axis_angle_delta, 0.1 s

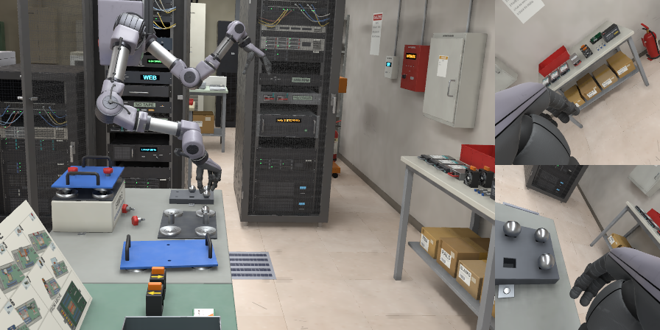R 336 -377 90, 0 0 -100, 68 73 0, 40, tips 15 19 124, 23 74 125, 5 74 125, -11 41 63, -27 38 58. L 604 168 506, 0 0 -100, -100 0 0, 96, tips 15 12 123, 26 -105 124, 5 -106 125, -16 -106 122, -40 -102 103. Base. Camera 185 -2383 668, 15 96 -23, 99 -14 4

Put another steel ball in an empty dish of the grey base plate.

right position: 0.4 4.8 0.2; rotation: -0.24 0.03 -0.97 0.3; gripper: 3.9; thumb: 0.0 0.1 0.0; index: 0.0 0.0 0.0; middle: 0.0 0.1 0.0; ring: 0.0 0.0 0.3; little: 0.0 0.0 0.1
base: 0.0 0.0 0.0
